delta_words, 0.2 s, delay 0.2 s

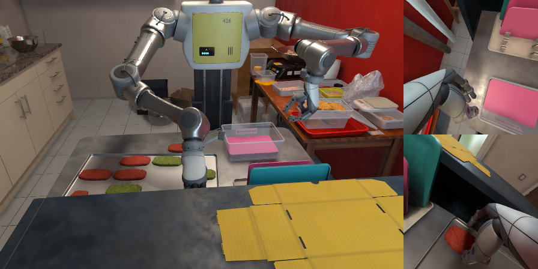R -12 572 633, 0 100 -2, 0 -2 -100, 59, tips 13 15 134, 26 90 135, 7 90 135, -11 44 70. L 327 452 973, -59 69 41, -60 -72 35, 17, tips 16 -34 134, 25 -67 135, 7 -67 135, -11 -43 71. Base. Camera 614, 0 48 87, 100 1 0

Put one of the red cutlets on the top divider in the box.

R right 1 down 23 away 1 tipaway 0 open 2t500497500i500500500m500500500r500500501 L right 0 open 1t500500500i500500500m501499500r500500499 B500500500
